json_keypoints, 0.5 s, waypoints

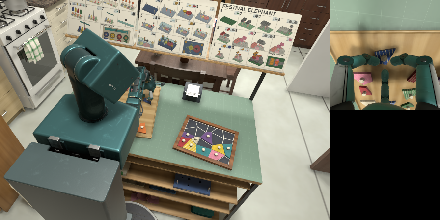R 693 29 44, 1 0 -100, -91 42 -1, 29, tips 0 -23 136, 20 11 137, -19 11 136. Base. Camera -291 -212 965, 70 9 -71, 20 -98 8
{"arm": {"points": [692.4, 28.7, 163.6, 715.5, 18.5, 43.7, 671.1, 38.8, 43.4], "thumb": [0.0, -22.7, 136.4], "index": [19.9, 11.5, 136.6], "middle": [-19.4, 11.2, 136.5]}, "base": [0.0, 0.0, 0.000]}

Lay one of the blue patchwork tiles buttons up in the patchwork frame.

{"arm": {"points": [695.0, 25.9, 135.1, 717.3, 15.3, 15.1, 673.1, 35.8, 15.0], "thumb": [0.0, -20.7, 136.4], "index": [18.5, 10.5, 136.6], "middle": [-19.2, 11.1, 136.4]}, "base": [-0.1, 0.0, 0.000]}
